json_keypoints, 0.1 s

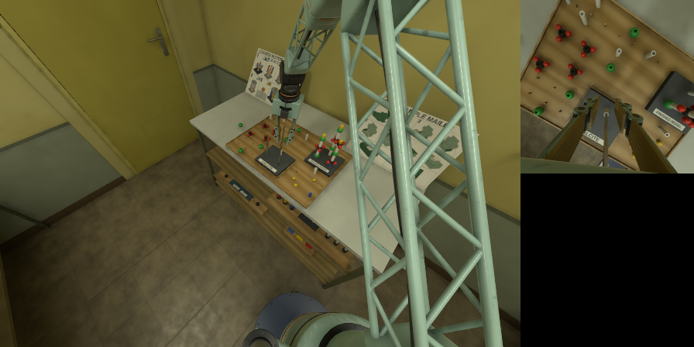R 762 438 107, 0 0 -100, 9 -100 0, 39. Base. Camera 47 241 784, 54 25 -80, 42 -91 0
{"arm": {"points": [762.5, 438.9, 227.3, 759.6, 468.0, 107.3, 764.8, 409.0, 107.4]}, "base": [0.0, 0.0, 0.000]}

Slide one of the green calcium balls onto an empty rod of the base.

{"arm": {"points": [814.1, 444.2, 229.6, 807.9, 473.1, 109.6, 820.8, 415.2, 109.7]}, "base": [-0.1, 0.0, 0.000]}
